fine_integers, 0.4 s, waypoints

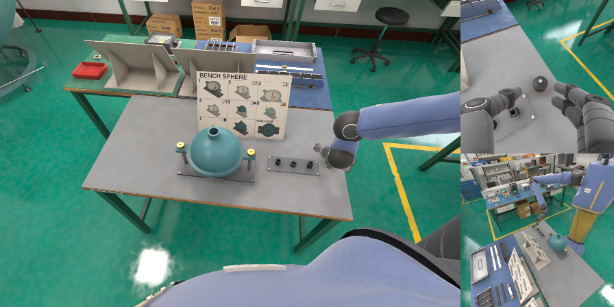R 526 -549 106, 43 -45 -79, -77 -63 -6, 57, tips 0 -41 176, 15 39 178, -15 39 178. Head -13 55. Camera 125 -26 870, 55 -13 -82, -23 -97 0
52641,-54918,10575,24946,-12093,8996,5720,0,-4066,17646,1517,3929,17810,-1517,3880,17834,-2329,9614

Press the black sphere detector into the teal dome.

53235,-55881,8775,24751,-11779,8639,5736,0,-4077,17668,1517,3966,17803,-1517,3904,17839,-2299,9608
